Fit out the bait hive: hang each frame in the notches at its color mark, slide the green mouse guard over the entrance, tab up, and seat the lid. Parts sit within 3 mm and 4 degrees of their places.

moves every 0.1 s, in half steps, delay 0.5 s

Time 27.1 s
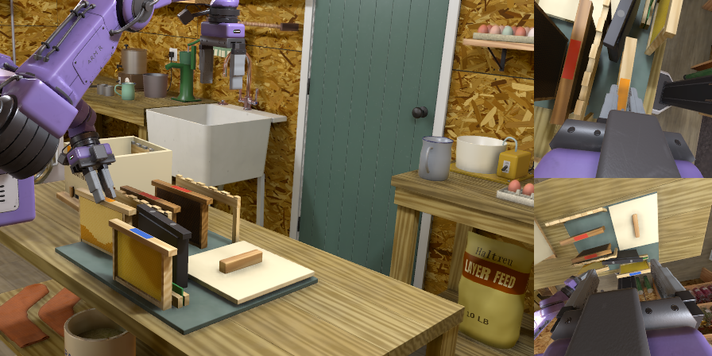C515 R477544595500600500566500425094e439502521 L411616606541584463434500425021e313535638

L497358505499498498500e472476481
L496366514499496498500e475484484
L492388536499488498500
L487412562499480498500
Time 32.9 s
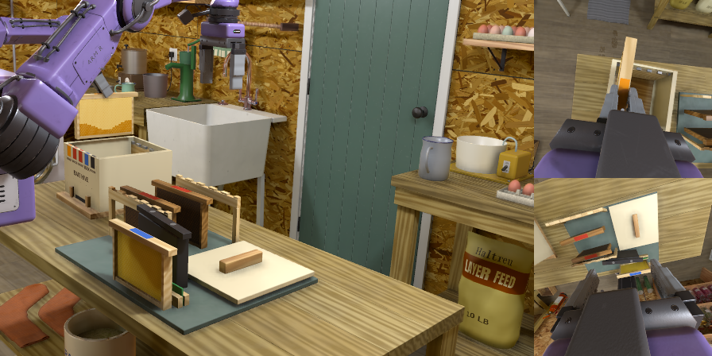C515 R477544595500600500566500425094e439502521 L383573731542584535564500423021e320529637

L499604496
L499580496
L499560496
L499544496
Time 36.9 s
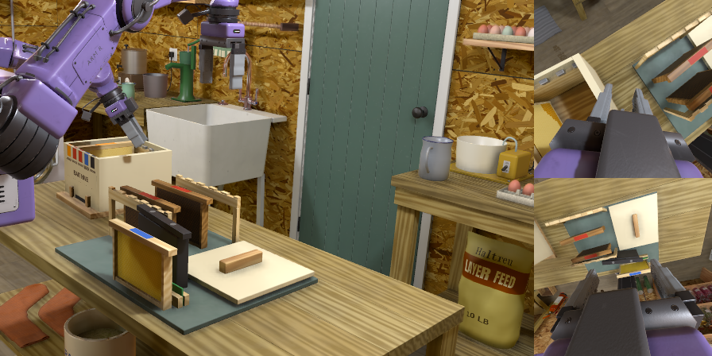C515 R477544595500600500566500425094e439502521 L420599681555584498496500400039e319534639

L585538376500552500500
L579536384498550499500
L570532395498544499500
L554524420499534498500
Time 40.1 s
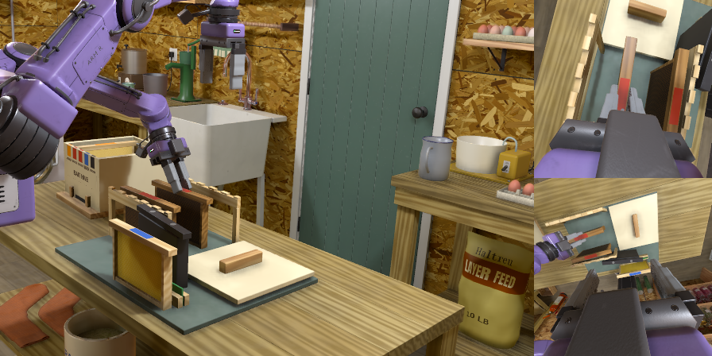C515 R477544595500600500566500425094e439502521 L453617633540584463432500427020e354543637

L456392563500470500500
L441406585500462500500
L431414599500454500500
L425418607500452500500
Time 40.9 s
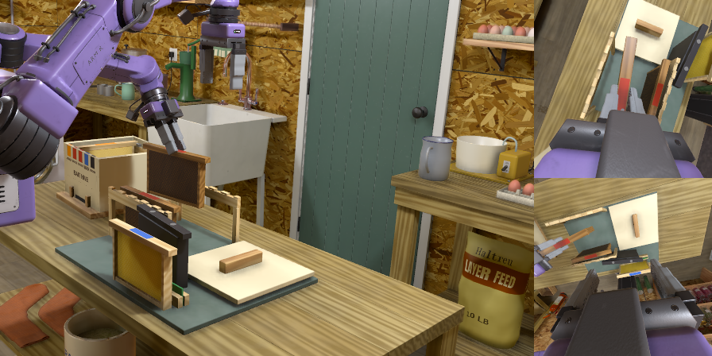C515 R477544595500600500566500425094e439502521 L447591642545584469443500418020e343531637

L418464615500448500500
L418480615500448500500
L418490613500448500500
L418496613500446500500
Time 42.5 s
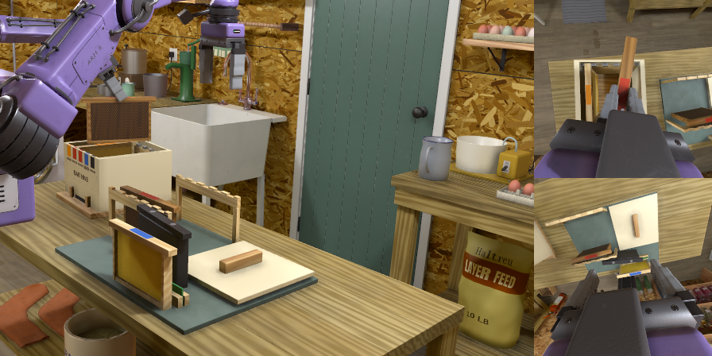C515 R477544595500600500566500425094e439502521 L397572713548584527550499413020e314526636

hold
hold
L501510498
L502528499
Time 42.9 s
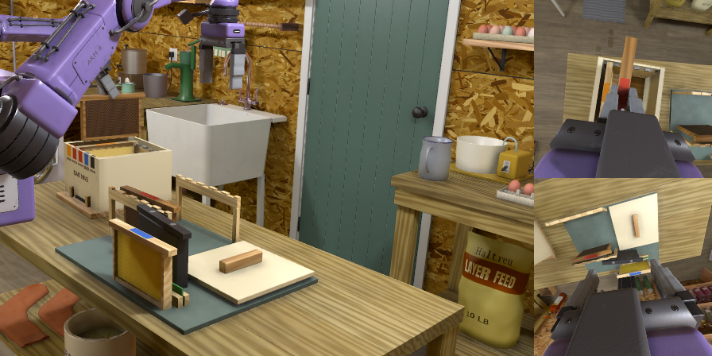C515 R477544595500600500566500425094e439502521 L389572723542584534563500422020e317526636

L502558499
L500588500e493532510
L498616501
L498632501
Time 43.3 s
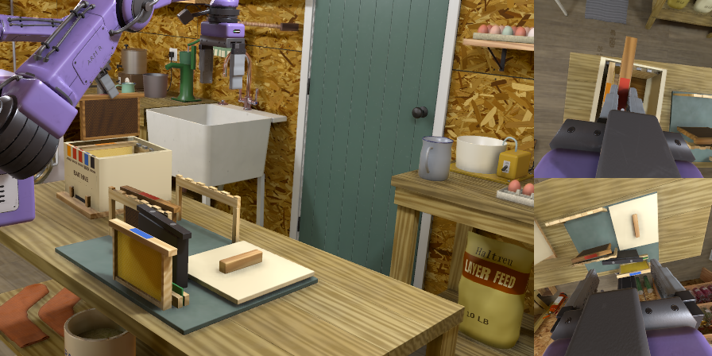C515 R477544595500600500566500425094e439502521 L389572723542584535564500423020e317526636

L500628500
L500616500
L499594498
L499572498
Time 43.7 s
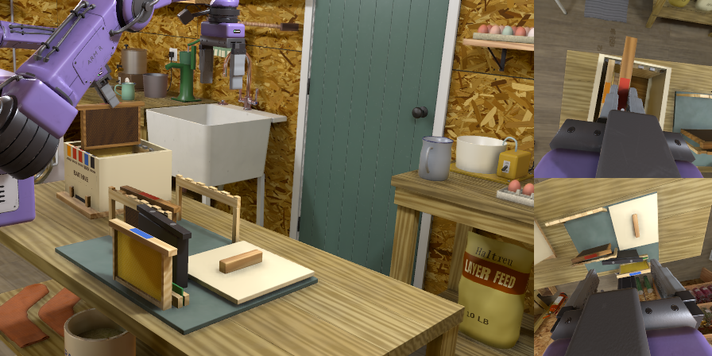C515 R477544595500600500566500425094e439502521 L389581724542584535564500423020e316528637

L499552498
L499540498
L499528498
L499520498500500500510
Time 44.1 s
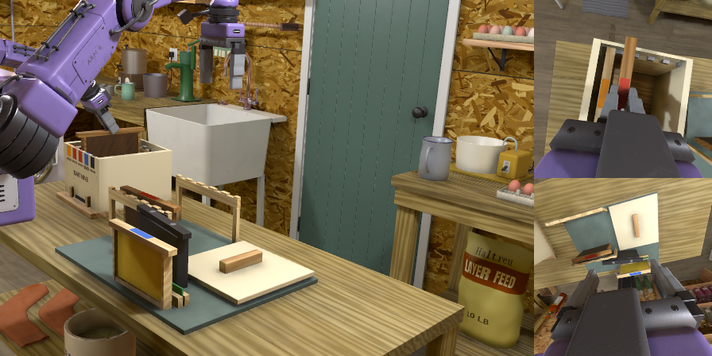C515 R477544595500600500566500425094e439501521 L389601724542584535564500423020e317535639

L500510500500500500507
hold
hold
hold
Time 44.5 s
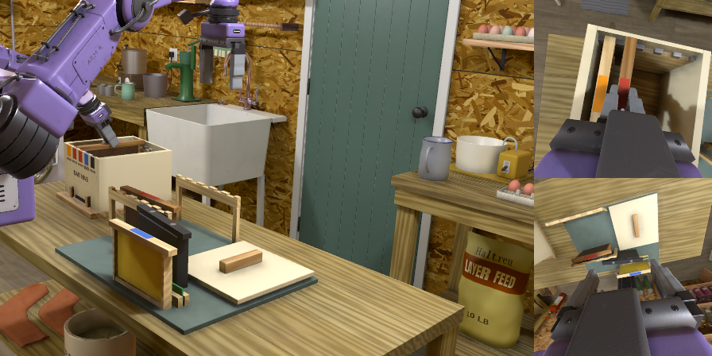C515 R477544595500600500566500425094e439502521 L389610724542584535564500423020e318538640

hold
hold
L499488498
L501474498
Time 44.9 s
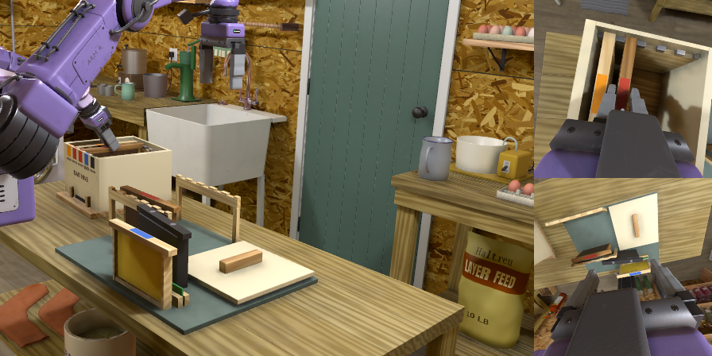C515 R477544595500600500566500425094e439502521 L389612724542584535564500423027e319539640

L503452489502502499500
L508436477502506499512e470478490
L517432449500514500500
L526436422500520500500
L536452392500526500500
L544466369500532500500
L548478355498536501500
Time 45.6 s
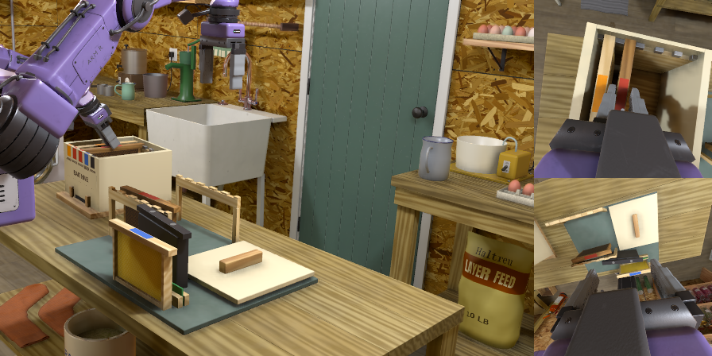C515 R477544595500600500566500425094e439502521 L389609723542584535564500423027e318538640

L551482350498538501500e454500484
L550484348498538501500
L548488349500538500500
L550490348500538500500
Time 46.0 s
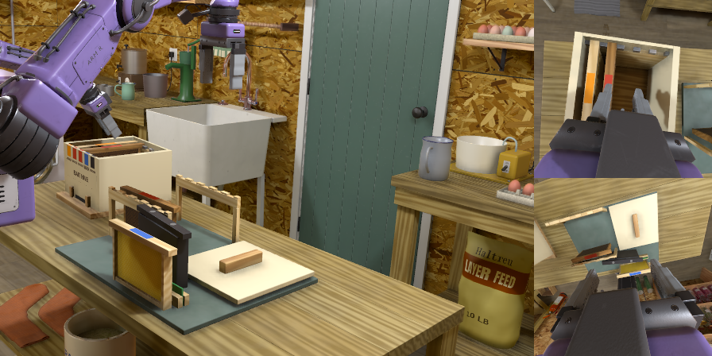C515 R477544595500600500566500425094e439502521 L392599714545583532557500418039e311534637

L550496346500538500500
L550498346498538501500e499494498
L548500347498538501500e506492500
L548500347498538501500e515486502
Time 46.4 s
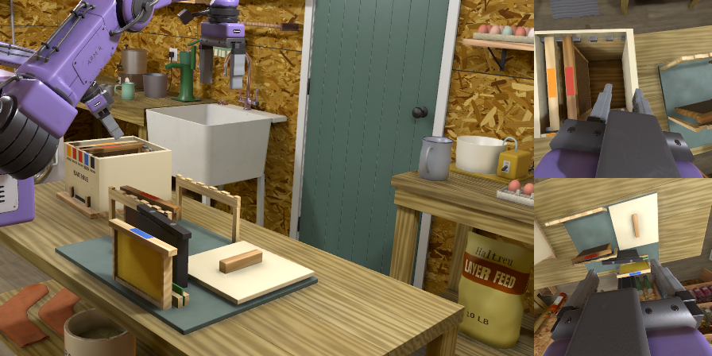C515 R477544595500600500566500425094e439502521 L400596691550584522540500409039e303533634

L548500347498540501500e526478503
L548500347500540500500e537470504
L548500347498540501500e547466503
L547502345500538500500e555462503
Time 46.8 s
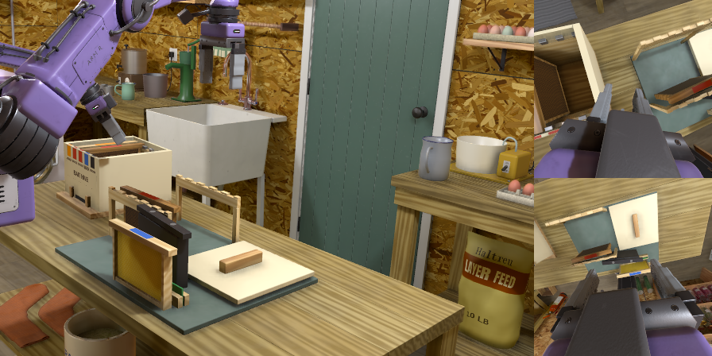C515 R477544595500600500566500425094e439502521 L407594668554584513521501402039e301532633

L547502345498538501500e565462502
L547502345498538501500e573462502
L546502348498538501500
L546504348498538501500
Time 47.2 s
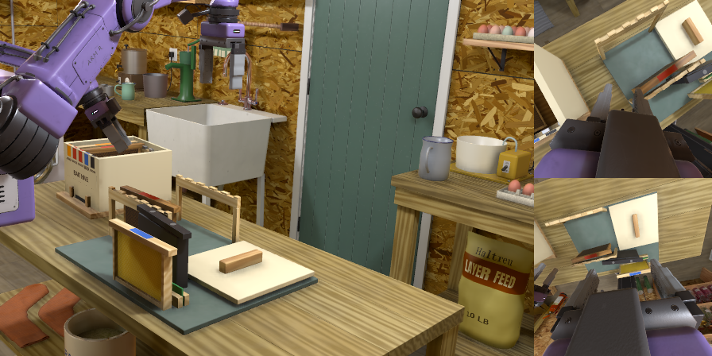C515 R477544595500600500566500425094e439502521 L415594644555584501501501400039e304529633

L546508348498538499500
L546518348498538499500e607474488
L544528350499538498500e615484486
L544538354499536498500
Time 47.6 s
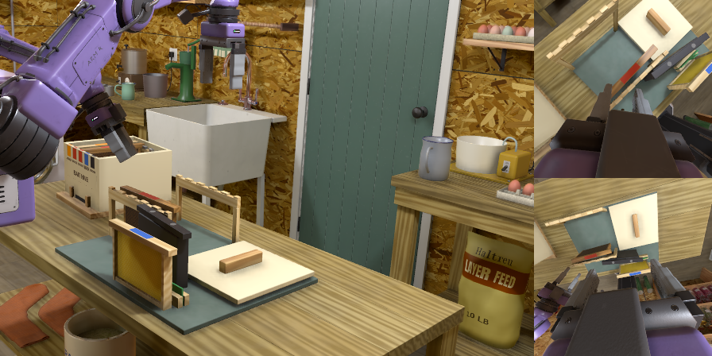C515 R477544595500600500566500425094e439502521 L422594621553584490481501402039e313522634

L544546354498536499500
L542552357498536501500
L542552357498536501500
L539550366498534501500e621524457
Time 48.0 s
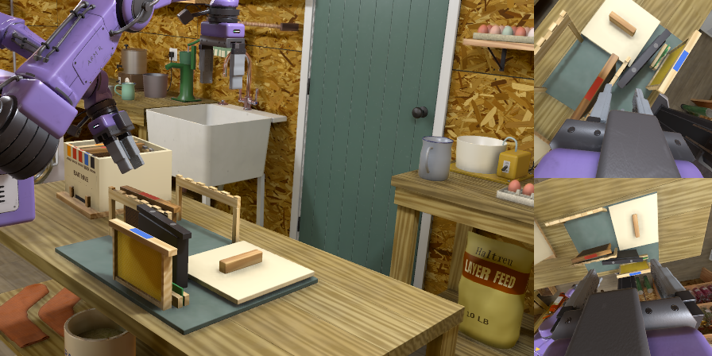C515 R477544595500600500566500425094e439502521 L429595597550584480461500408039e328516632

L534544380498530499500e605530460
L527534407499522498500e580530467
L519524434499516498500e554522476
L512512461e531514485
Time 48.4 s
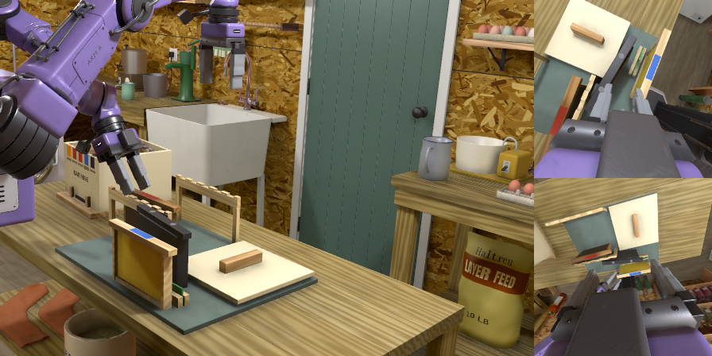C515 R477544595500600500566500425094e439502521 L436602575545584470444501417039e348515628

L505506482e515508494
Le504502499
hold
hold
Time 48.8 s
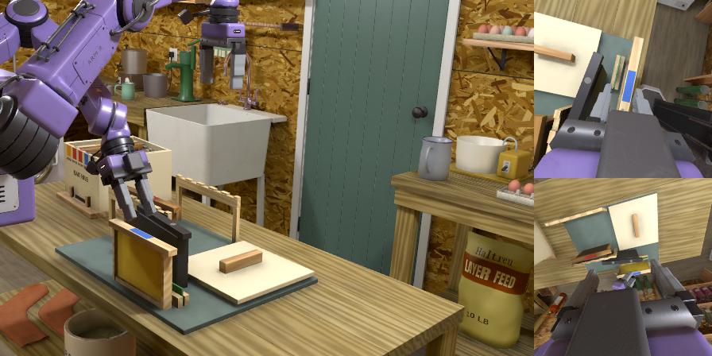C515 R477544595500600500566500425094e439502521 L442609556539584463431500428039e365518622

L500506500
L500514500
L500524500
L499530498
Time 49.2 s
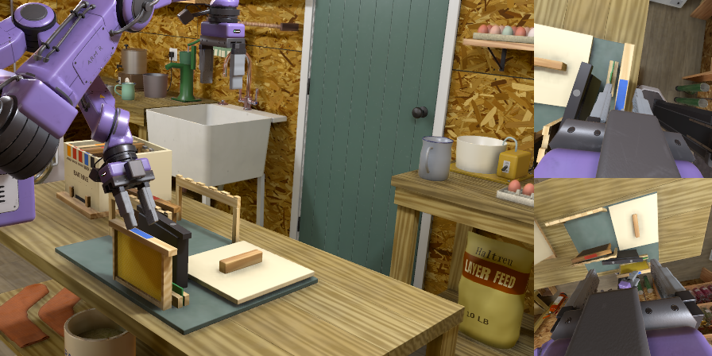C515 R477544595500600500566500425094e439502521 L443611551538584461428500430039e369520620

L500530500
L500522500
L500514500
L500506500
hold
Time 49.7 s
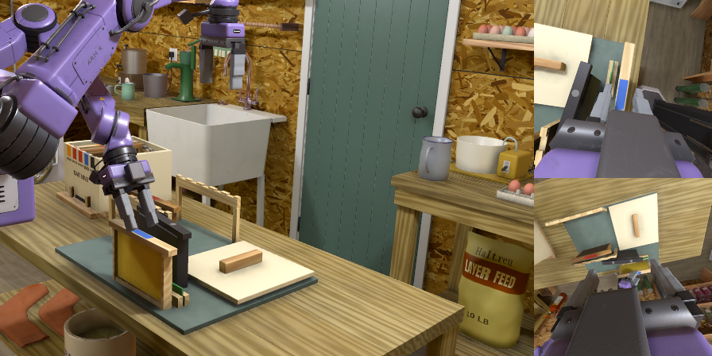C515 R477544595500600500566500425094e439502521 L443613551538584461428500430039e370520620

L500500500500500500461
hold
hold
hold
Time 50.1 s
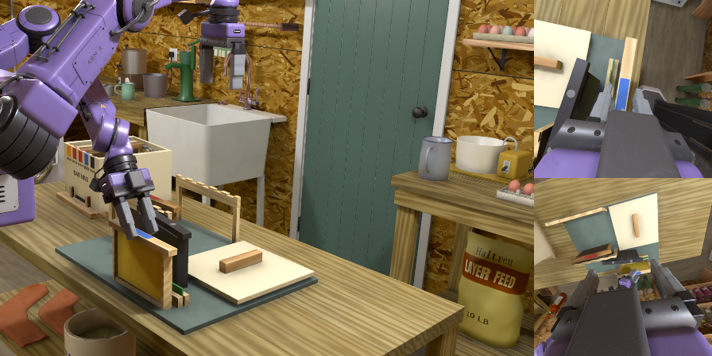C515 R477544595500600500566500425094e439502521 L443616551538584461428500430039e372521619

hold
hold
L500492500
L500482500
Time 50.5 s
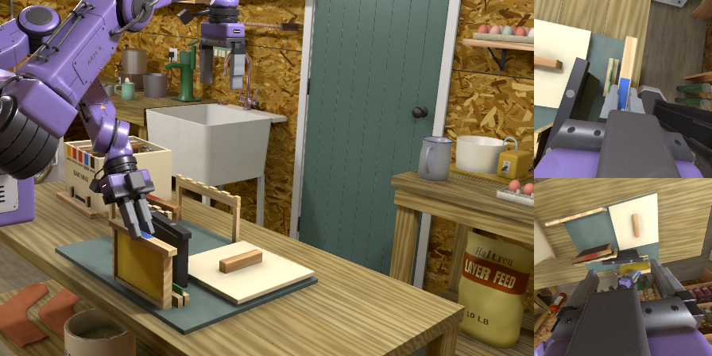C515 R477544595500600500566500425094e439502521 L443617551538584461428500430020e372521618

L500458500
L499434498
L499402498
L500380500e449472519
L499364502e445472520
L496364509500498500500e443472518
L491378527498492501500
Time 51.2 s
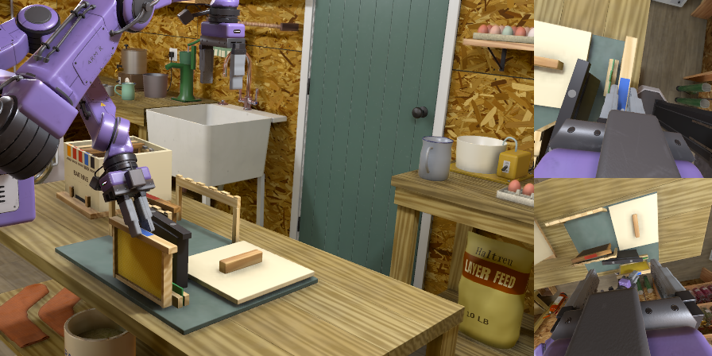C515 R477544595500600500566500425094e439502521 L443615551538584461428500430020e371521619

L486398552498486501500
L478428583498478501500
L473452610500470500500
L469472632500464500500
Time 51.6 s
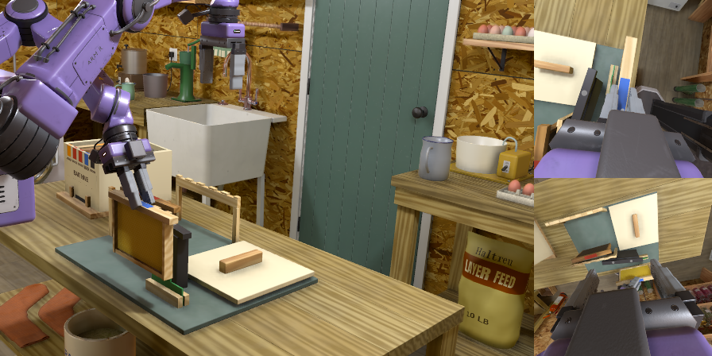C515 R477544595500600500566500425094e439502521 L443598551538584462429501430020e364516621

L464482643500460500500e394508530
L463488648500460500500e394516528
L463490648500460500500e397522525
L462490650501460502500e403524517
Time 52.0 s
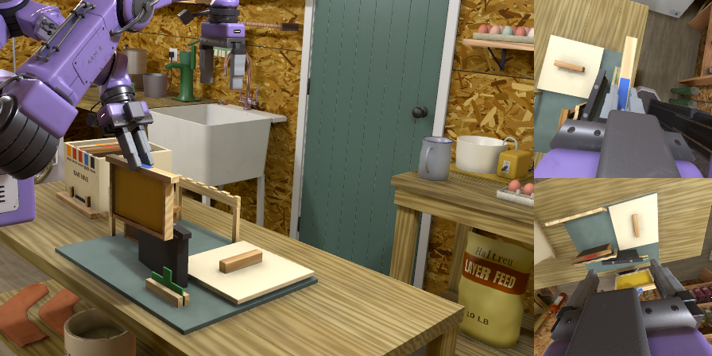C515 R477544594500600500566500425094e439502521 L442581557540584463433500426020e353512624

L462488650501458502500e408526514
L462488650502458501500e415528510
L462488650502458499500
L462490650502458499500
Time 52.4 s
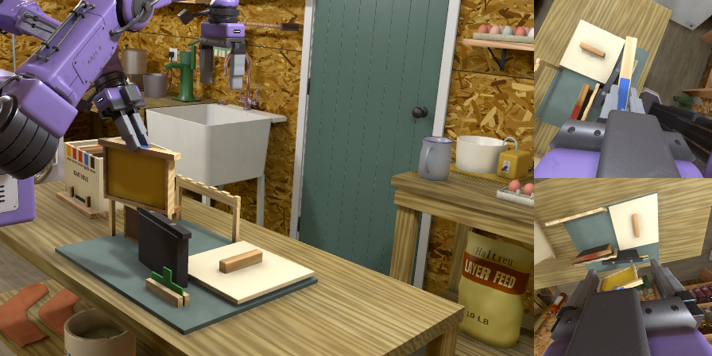C515 R477544595500600500566500425094e439502521 L436577578547584472449500414020e337512629

L460490651500458500500
L460492651501458502500
L460492651501458502500
L461494653501458502500e463526500
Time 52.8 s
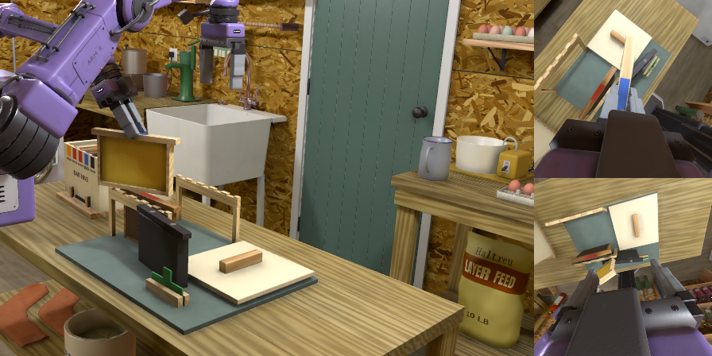C515 R477544595500600500566500425094e439502521 L431575602552584482468500405020e322516632

L461496653500458500500e470528502
L459498653500458500500e476526503
L459500653502458499500e484518502
L458502651502458501500e492512502
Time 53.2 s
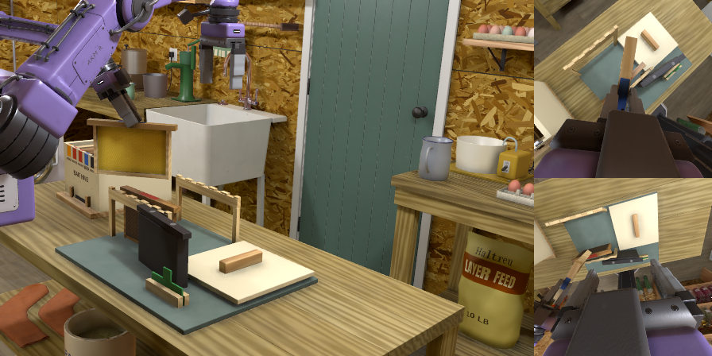C515 R477544595500600500566500425094e439502521 L425573625555584494490500401020e311521632

L458502651502458501500
L458500651501458502500
L456500652500458500500
L456500652500458500500
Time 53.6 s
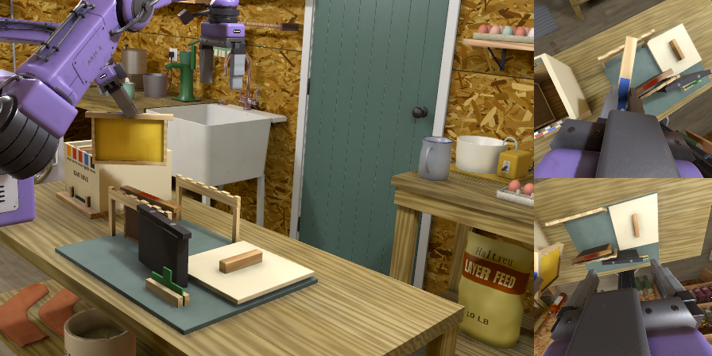C515 R477544595500600500566500425094e439502521 L419572648554584506512499401020e306525633

L458502649502458499500
L459500639502460501500e536496508
L464500623502464501500
L473498593502472501500
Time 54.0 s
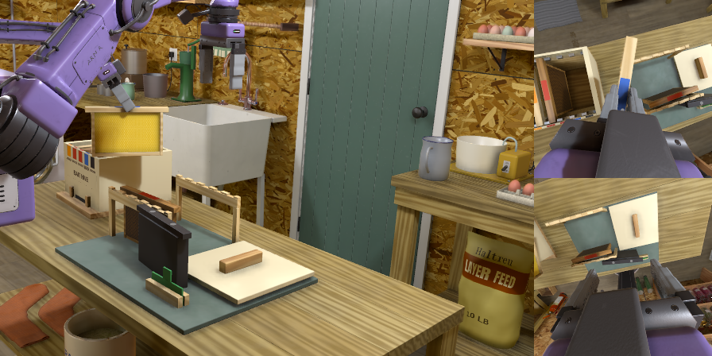C515 R477544595500600500566500425094e439502521 L412572671551584518533500406020e305526633

L481500566502480499500
L490500538
hold
hold
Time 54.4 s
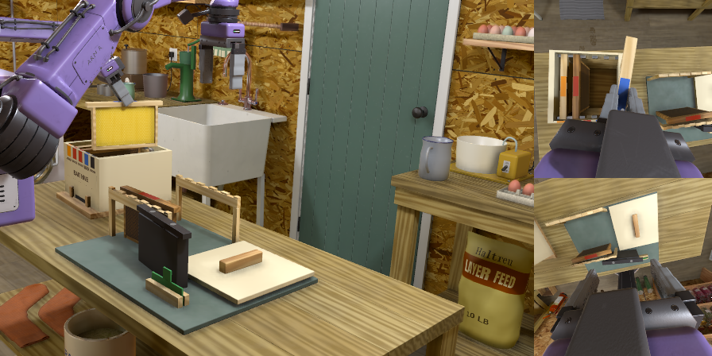C515 R477544595500600500566500425094e439502521 L406572695546584528553499415020e309525634

hold
hold
L500512500
L500528500
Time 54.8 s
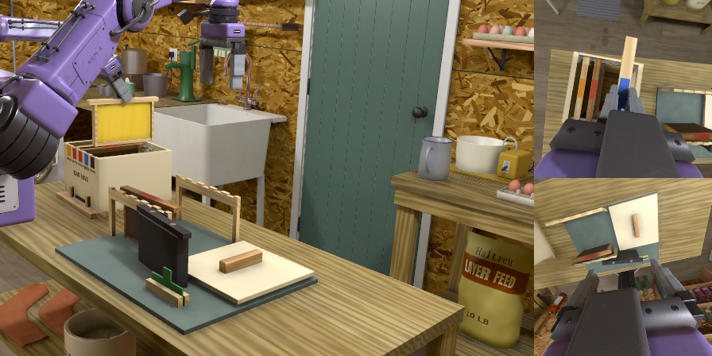C515 R477544595500600500566500425094e439502521 L402572707542584534563500422020e314525635

L498558501
L500586500
L498616501e499534513
L498632501e504538513
L498630499e506540515
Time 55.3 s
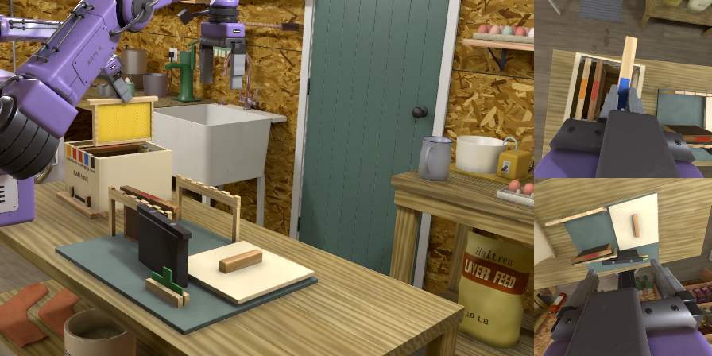C515 R477544595500600500566500425094e439502521 L402572708542584535564500423020e314525635

L499618498e512534511
L499594498e511528509
L499572498
L499552498
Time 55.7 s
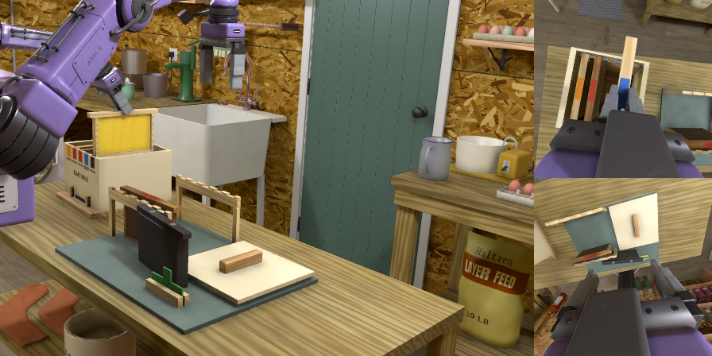C515 R477544595500600500566500425094e439502521 L402583708542584535564500423020e314528636

L499540498
L500528500
L500520500500500500510
L500510500500500500507
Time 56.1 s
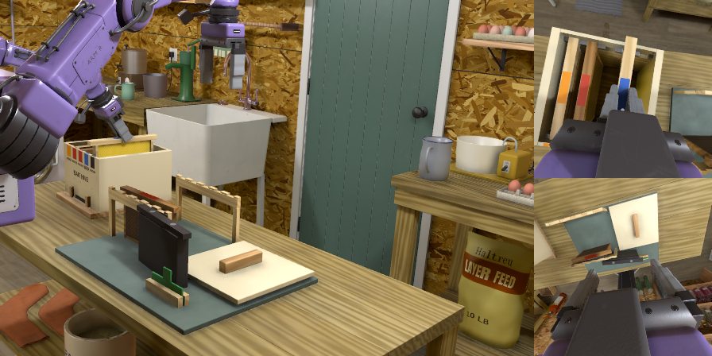C515 R477544595500600500566500425094e439502521 L402603708542584535564500423020e316534638

hold
hold
hold
hold
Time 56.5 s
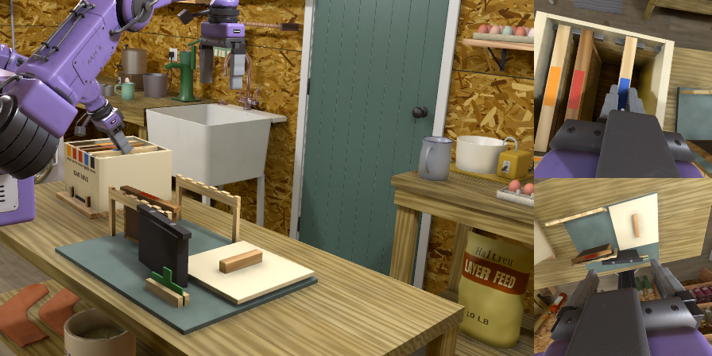C515 R477544595500600500566500425094e439502521 L402611708542584535564500423020e317536639

L499490498
L499476498
L504456491500502500500
L509442479500506500500
L518438455500516500500
L528444430500524500512
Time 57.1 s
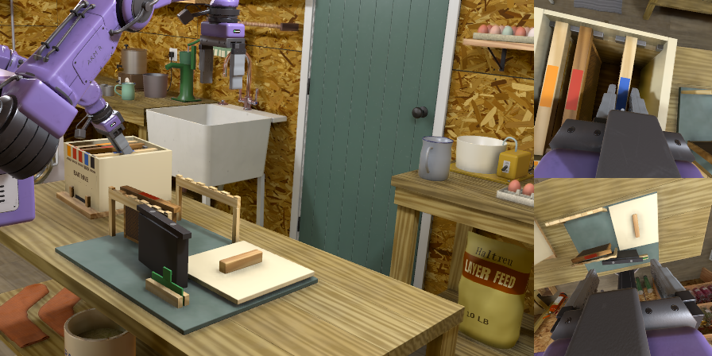C515 R477544595500600500566500425094e439502521 L402612708542584535564500423027e318536639

L538462402500536500500e468492490
L547478380500542500500e471502494
L553490366500548500500
L555496359500550500500
